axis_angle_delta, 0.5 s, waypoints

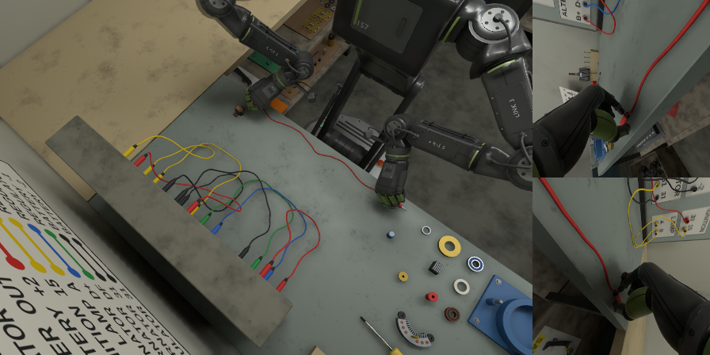R 344 -252 13, 1 -64 -76, 100 0 1, 9, tips 14 30 124, 15 64 125, 7 43 74, -10 40 66, -21 39 60. L 351 298 13, 1 63 -77, -100 2 -1, 10, tips 14 -29 124, 15 -65 125, 6 -43 74, -10 -40 66, -22 -39 60. Base. Camera 781 223 922, -26 -27 -93, -64 77 -5

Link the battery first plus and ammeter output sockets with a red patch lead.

right position: 0.0 0.0 -0.5; rotation: 0.79 0.56 -0.24 0.1; gripper: 0.8; thumb: 0.2 0.2 0.0; index: 0.0 -0.2 0.0; middle: 0.0 0.0 0.0; ring: 0.0 0.0 -0.1; little: 0.0 0.0 0.0
left position: -0.1 0.0 -0.5; rotation: -0.44 0.55 -0.70 0.1; gripper: 0.0; thumb: 0.2 -0.9 -0.2; index: 0.1 0.7 -0.2; middle: 0.0 0.0 -0.2; ring: 0.0 0.0 -0.2; little: 0.1 0.0 -0.2
base: 0.0 0.0 0.0
